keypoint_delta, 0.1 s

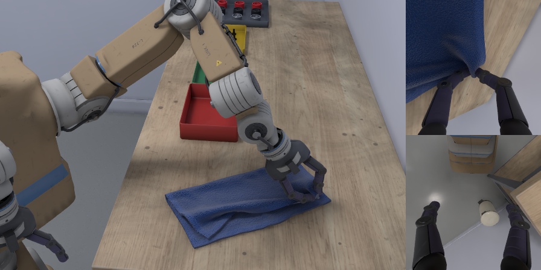R -301 636 487, 0 100 0, 78 0 63, 126, tips 0 -74 146, 0 74 147. L 231 664 723, 58 81 5, 77 -57 28, 1, tips 0 8 146, 0 -9 147. Camera 1603, 0 58 81, 100 0 0

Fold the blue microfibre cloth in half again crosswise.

R500500500500500500500500500 L499500499496503499503497501t500468479i500547464
